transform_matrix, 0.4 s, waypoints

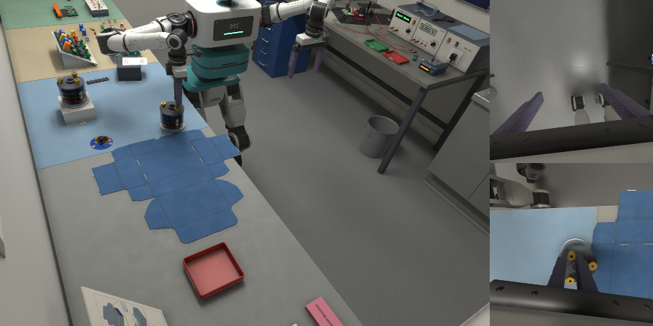R 335 -353 120, -1 0 -100, 98 -20 -1, 18. L 490 155 235, 0 0 -100, 0 -100 0, 128. Base. Camera 1495 -835 948, -59 44 -68, 51 85 11
right matrix: 0.195 0.981 -0.005 0.335 0.981 -0.195 0.000 -0.353 -0.001 -0.005 -1.000 0.120; gripper: 0.018
left matrix: 1.000 0.001 0.000 0.490 0.001 -1.000 -0.001 0.155 0.000 0.001 -1.000 0.235; gripper: 0.128
base: 0.000 0.000 0.000

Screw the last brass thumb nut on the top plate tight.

right matrix: 0.473 0.881 -0.006 0.335 0.881 -0.473 0.001 -0.352 -0.002 -0.005 -1.000 0.119; gripper: 0.028
left matrix: 1.000 0.001 0.000 0.491 0.001 -1.000 -0.001 0.155 0.000 0.001 -1.000 0.235
